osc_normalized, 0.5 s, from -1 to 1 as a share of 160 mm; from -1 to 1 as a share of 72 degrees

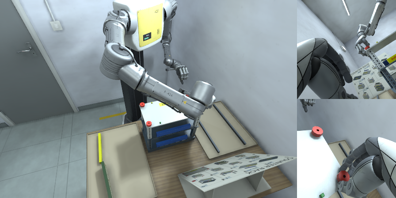R 647 -196 274, -1 -1 -100, -4 100 -1, 17, tips 16 34 134, 26 68 135, 6 66 135, -11 47 60. L 369 80 163, 74 -52 -42, -34 24 -91, 19, tips 12 -8 134, 22 -42 120, 5 -43 116, -11 -41 115. Base. Camera 825 -733 871, -50 50 -71, 72 70 -2

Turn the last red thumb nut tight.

[0.000, 0.002, 0.001, 0.002, 0.002, -0.472, 0.96, -0.013, -0.063, 0.027, 0.001, 0.032, 0.013, 0.005, 0.033, 0.016, 0.000, 0.000, 0.000, 0.000, 0.003, 0.000, 0.000, 0.000, 0.000, 0.64, 0.000, 0.000, 0.000, 0.000, 0.000, 0.000, 0.000, 0.000, 0.000, 0.000, 0.000, 0.000, 0.000, 0.000, 0.000]
